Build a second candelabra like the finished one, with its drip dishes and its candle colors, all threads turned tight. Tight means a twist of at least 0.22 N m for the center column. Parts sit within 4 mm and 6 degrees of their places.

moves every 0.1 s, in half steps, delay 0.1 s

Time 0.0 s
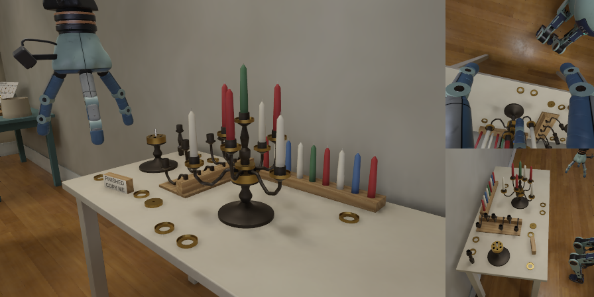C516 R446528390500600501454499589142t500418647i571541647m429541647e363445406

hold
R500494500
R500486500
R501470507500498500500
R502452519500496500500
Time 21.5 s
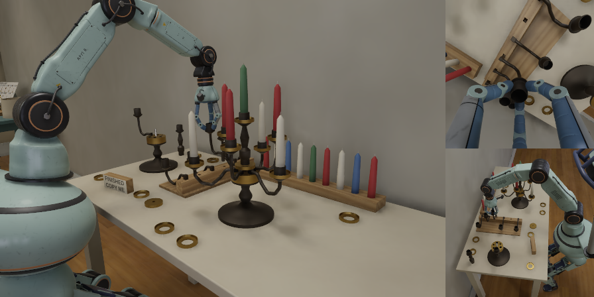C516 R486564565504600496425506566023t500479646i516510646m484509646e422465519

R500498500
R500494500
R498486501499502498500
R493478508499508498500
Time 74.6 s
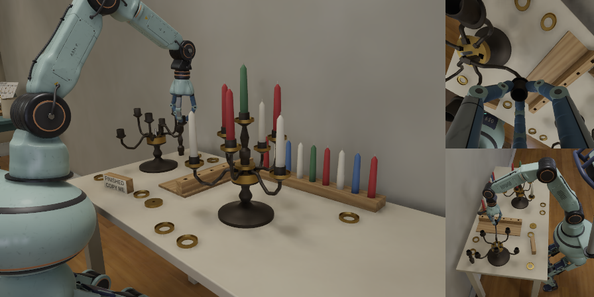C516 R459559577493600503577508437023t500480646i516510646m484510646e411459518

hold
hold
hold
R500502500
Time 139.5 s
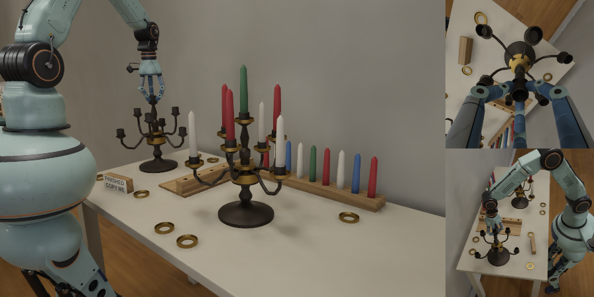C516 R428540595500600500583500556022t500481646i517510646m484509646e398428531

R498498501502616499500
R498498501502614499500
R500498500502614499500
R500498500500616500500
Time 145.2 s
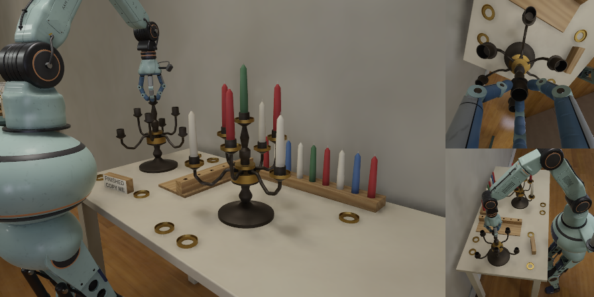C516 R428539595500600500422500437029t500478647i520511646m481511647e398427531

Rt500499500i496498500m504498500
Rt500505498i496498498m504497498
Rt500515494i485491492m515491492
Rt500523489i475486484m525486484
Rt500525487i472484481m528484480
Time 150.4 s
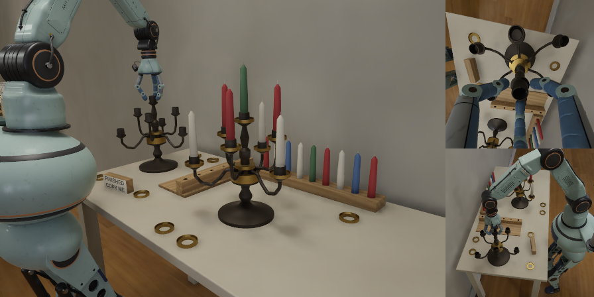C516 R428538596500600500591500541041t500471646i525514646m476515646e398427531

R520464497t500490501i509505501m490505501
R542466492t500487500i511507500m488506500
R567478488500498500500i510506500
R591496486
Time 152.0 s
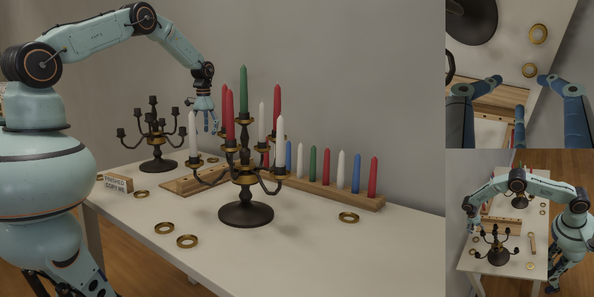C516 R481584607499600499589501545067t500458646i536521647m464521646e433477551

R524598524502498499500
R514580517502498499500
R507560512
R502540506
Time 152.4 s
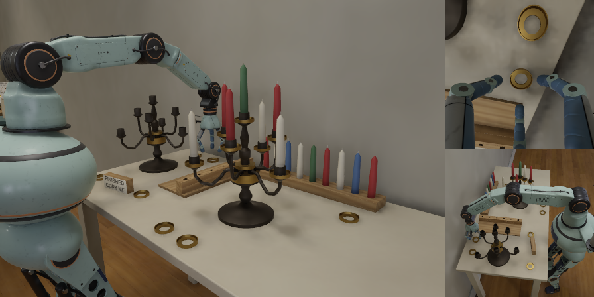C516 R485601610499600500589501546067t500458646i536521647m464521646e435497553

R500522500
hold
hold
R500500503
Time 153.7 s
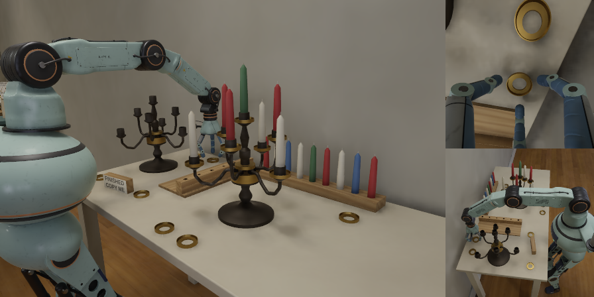C516 R485604611500600500589500546067t500458646i536521647m464521646e436500553

R505510496
R503510498
R502510499
R502508499
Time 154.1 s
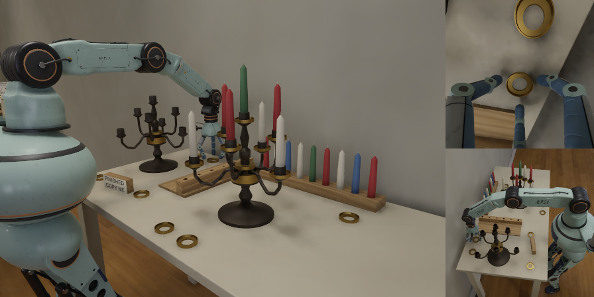C516 R486607610500600500589500546067t500458646i536521647m464521646e436502553

R502508499
R500508500
R500508500
R500506500
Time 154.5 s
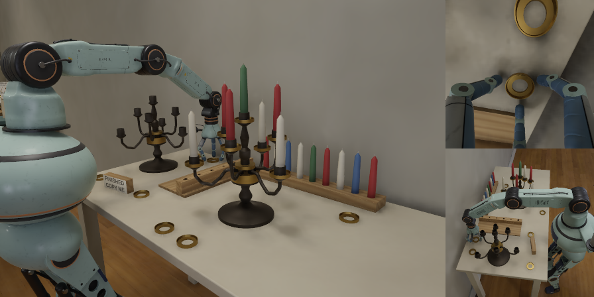C516 R486608610500600500589500546067t500458646i536521647m464521646e436504553

R500508500
R500508500
R500508500
R500500500
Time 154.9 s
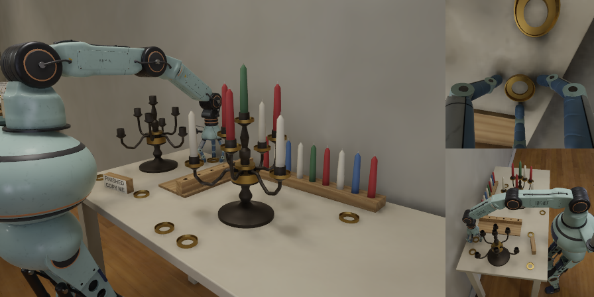C516 R486610610500600500589500546067t500458646i536520646m464521646e436505553

hold
hold
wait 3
R500502500
R500502500499498498500t500505500i496498500m504498500
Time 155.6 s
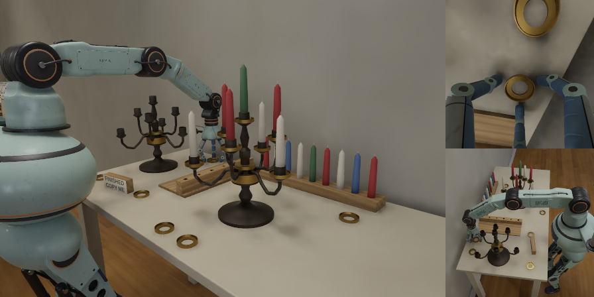C516 R486610610500600500589500546067t500458646i536521646m464521646e436505553

hold
R498502501i496498500m504498500
Rt500504500i496497500m504498500
Rt500504500i496497500m504498500
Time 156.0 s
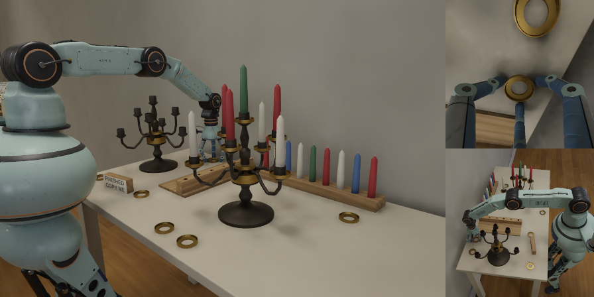C516 R486610610501600500588499547059t500464646i533520646m468518646e436505553

Rt500504500i496497500m504498500
Rt500504500i496498500m504498500
Rt500504500i496498500m504498500
Rt500502500i496498500m504497500
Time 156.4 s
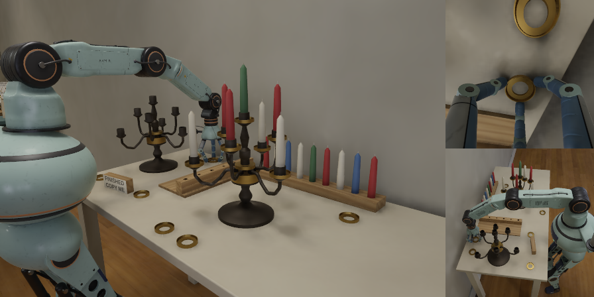C516 R486610610501600500588499547050t500468647i530517647m472517647e436505553

Rt500499500i496498500m499500500
Rt500504499i495497499m505496498
Rt500509497i489494497m511493496
Rt500514495i485491494m517491493
R502492499t500513496m516491494
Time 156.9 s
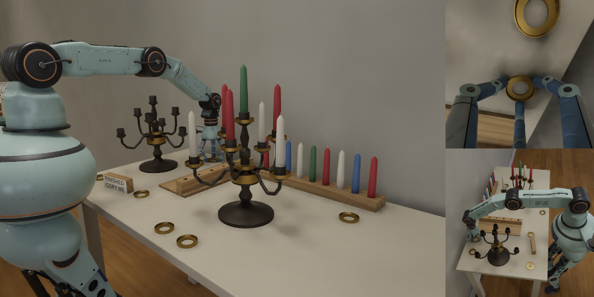C516 R486610610501600500588499547048t500469646i529517646m473516646e436505553

R500480500m515491494
R500472500
R500472500
R500484500
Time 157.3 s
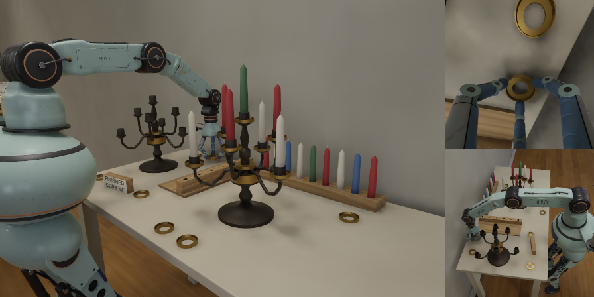C516 R486605610501600500588499547047t500469646i528516646m474516646e436500553

R500494500
hold
hold
R498494501
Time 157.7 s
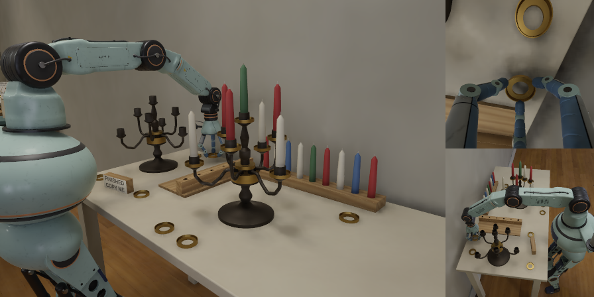C516 R486604610501600500588500547047t500469646i528516646m474516646e436500553

R498484504
R493468513500498500500
R484454525500496500500
R474436541498492501500
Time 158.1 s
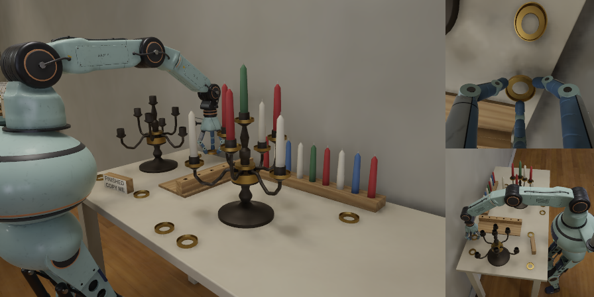C516 R485598613501600500588499548047t500469646i528516646m474516646e434496554

R462424556498490501500
R447422558500490500500
R430422553501488502500
R416428539500488503500
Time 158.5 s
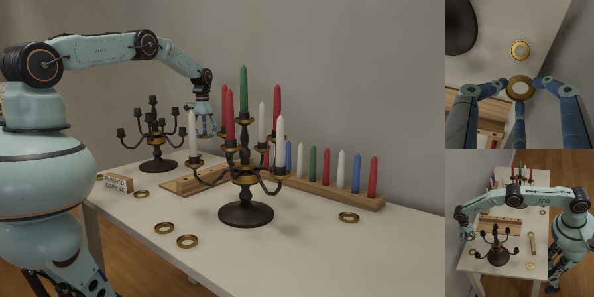C516 R473581625500600500583500555047t500469646i528516646m474516646e427488558

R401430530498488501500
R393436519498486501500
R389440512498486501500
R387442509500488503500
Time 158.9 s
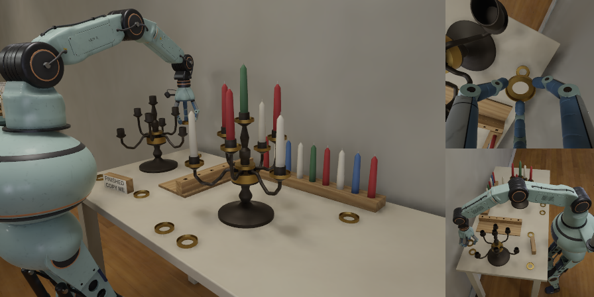C516 R450567630500600499577501563047t500469646i528516646m474516646e414469559

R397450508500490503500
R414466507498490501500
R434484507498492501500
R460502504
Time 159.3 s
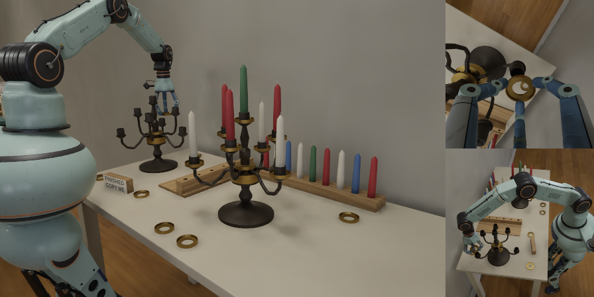C516 R431559631500600499573501569047t500469646i528516646m474516646e404459558

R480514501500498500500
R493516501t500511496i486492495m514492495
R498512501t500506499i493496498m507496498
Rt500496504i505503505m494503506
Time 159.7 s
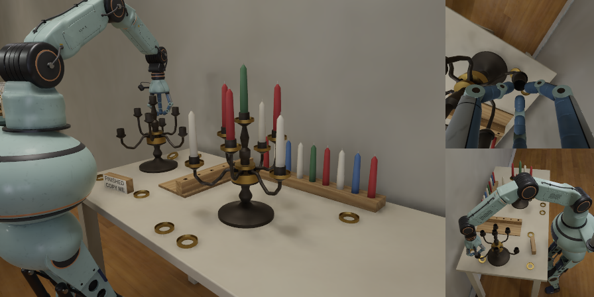C516 R429562631500600499572501569016t500482642i514508641m489507641e403459559

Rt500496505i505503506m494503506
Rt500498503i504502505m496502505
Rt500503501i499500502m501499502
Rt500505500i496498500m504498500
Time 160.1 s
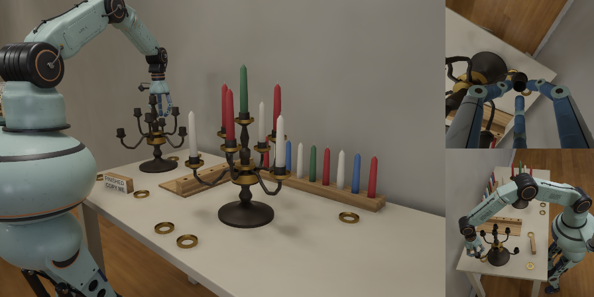C516 R429562631500600499572501569024t500480646i518510647m484509647e403460559

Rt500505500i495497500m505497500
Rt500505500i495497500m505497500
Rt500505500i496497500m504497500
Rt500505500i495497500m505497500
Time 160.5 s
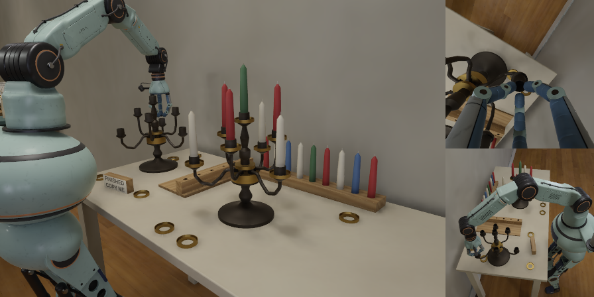C516 R429562631500600499572501569012t500486647i513507647m489506647e403460559

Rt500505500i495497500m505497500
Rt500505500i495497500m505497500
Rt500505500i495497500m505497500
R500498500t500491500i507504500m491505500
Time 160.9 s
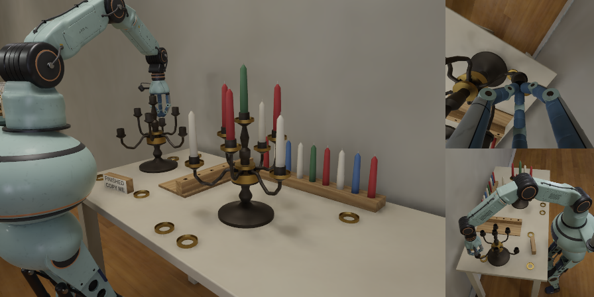C516 R429562631500600499572501569001t500491647i508504647m493504648e403460559

R500492500t500479500i518511500m481511499
R503486500t500474499i528516499m471517499
R512484498t500475500
R526486500
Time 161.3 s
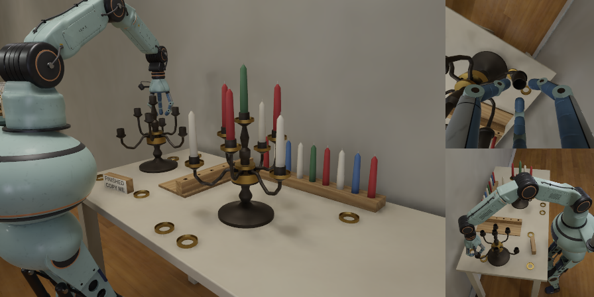C516 R429560631500600499572501569045t500470647i527515647m474515647e403459559

R546498499
R562518497
R574542497
R578560499502498499500
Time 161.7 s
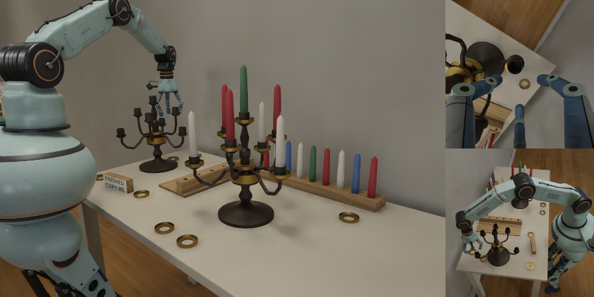C516 R442563631499600499572501569067t500458647i536521646m464521647e410465559

R576576498
R567584498
R559592497
R552598497502498499500
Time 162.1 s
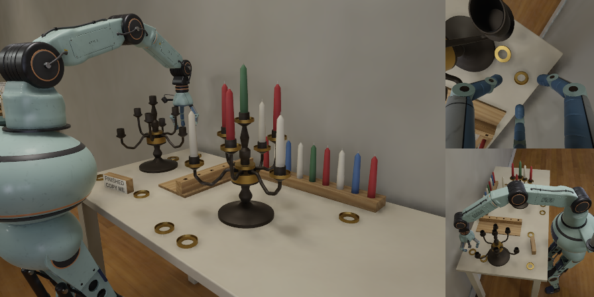C516 R457581630499600499572501570068t500458647i536521646m464521647e419483562

R540594499
R530586499
R520568499
R510550500
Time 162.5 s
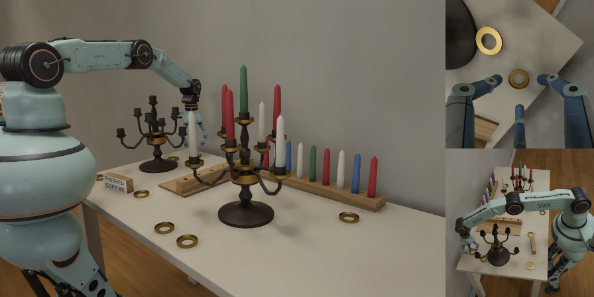C516 R464599630500600499571501570068t500458647i536521646m464521647e423502562

R504532502
R501518502
hold
hold
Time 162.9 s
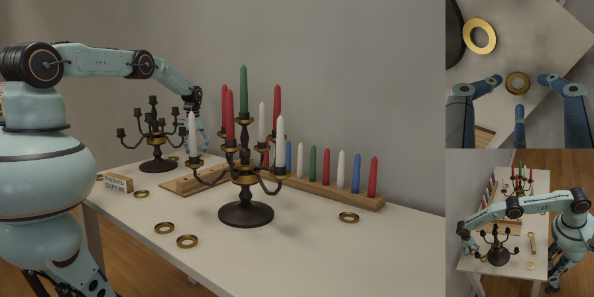C516 R465604630500600500571500570068t500458647i536521646m464521647e423507562

hold
hold
R500502500
R502506499
R502510496
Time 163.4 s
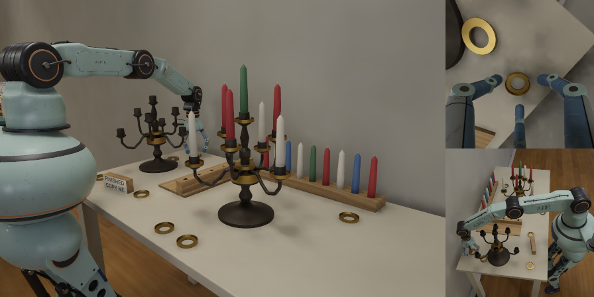C516 R465604630500600500571500570068t500458647i536521646m464521647e423507562

R503510495
R503510495
R502510496
R502508499
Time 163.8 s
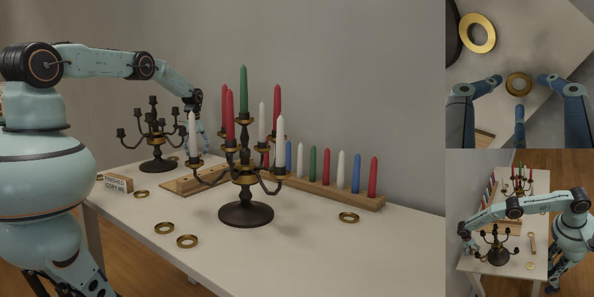C516 R466607629500600500571500570068t500458647i536521646m464521647e424509562

R500506500
R500508500
R500508500
R500508500
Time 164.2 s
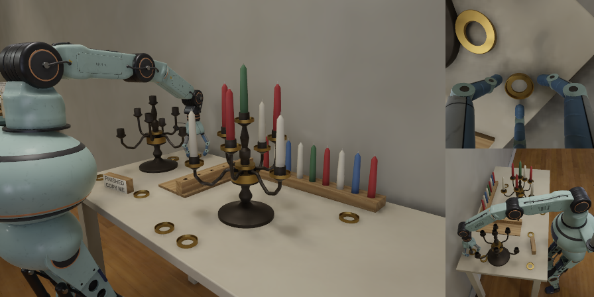C516 R466608629500600500571500570068t500458647i536521646m464521647e424511561

R500508500
R500508500
R500508500
R500506500
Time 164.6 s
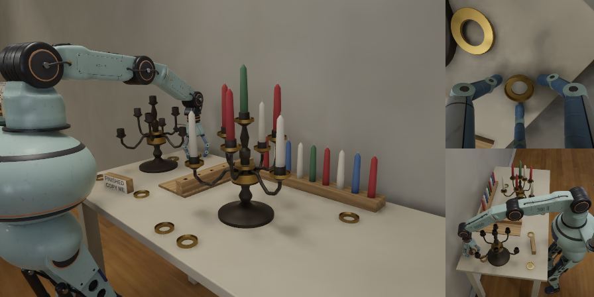C516 R466610629500600500571500570068t500458647i536520646m464521647e424512561

R500500500
hold
Ri500501501
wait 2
Ri500501500
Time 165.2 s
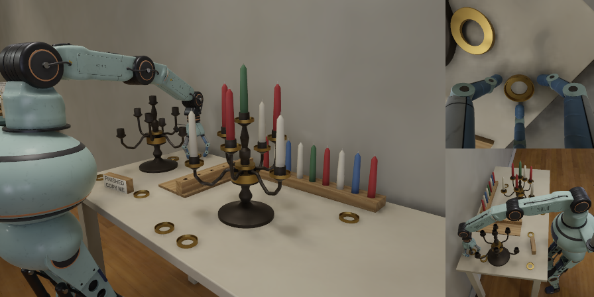C516 R466610629500600500571500570067t500458647i536520647m464521647e424512561

hold
R502502499
R502504499t500506500i495498500m505498500
Ri495498500
Rt500506500m505497500
Rt500506500i496498500m504497500
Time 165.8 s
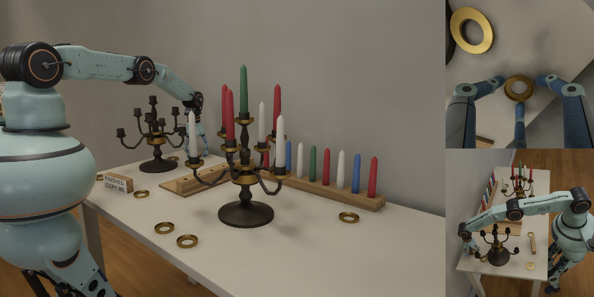C516 R466610629500600500571500570059t500463647i533519647m468519647e424512561

Rt500506500i496497500m504497500
Rt500506500i496497500m505497500
Rt500506500i496497500m505497500
Rt500502499i499499500m501500500
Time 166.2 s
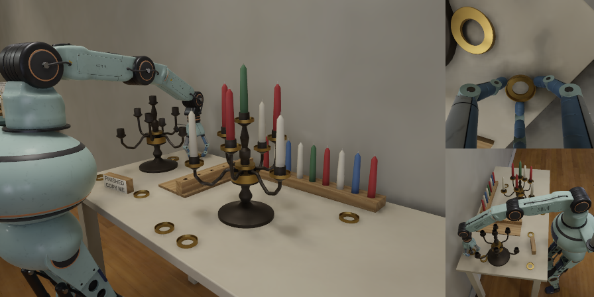C516 R466610629500600500571500570051t500468647i531517647m472516647e424512561

Rt500506498i494497498m506496498
Rt500510496i488493496m512493495
Rt500514495i483491494m517491493
Rm516491494
R500496500
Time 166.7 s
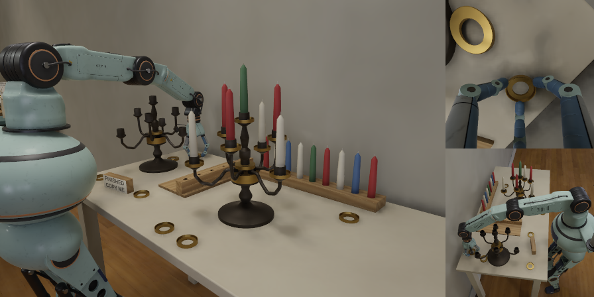C516 R466610629500600500571500570048t500470646i529517646m473516646e424512561

R500484500t500512496i485492495
R500474500i485491495
R500472500
R500480500
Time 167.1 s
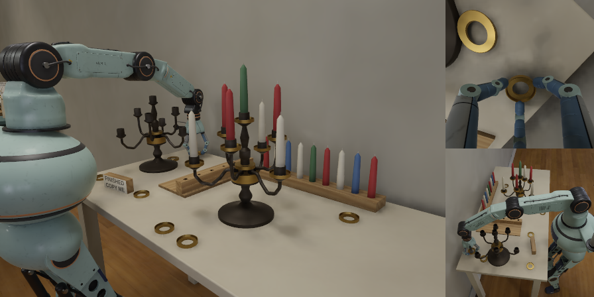C516 R466605629500600500571500570048t500470646i529517646m473516646e424507561

R499490498
hold
R500500500
hold
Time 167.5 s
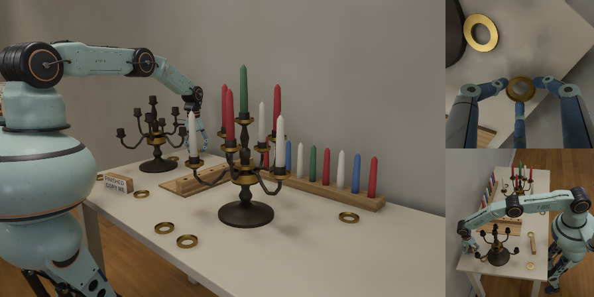C516 R466604629500600500571500570048t500470646i529517646m473516646e424506562

hold
R500494500
R498484501
R493466503498494501500
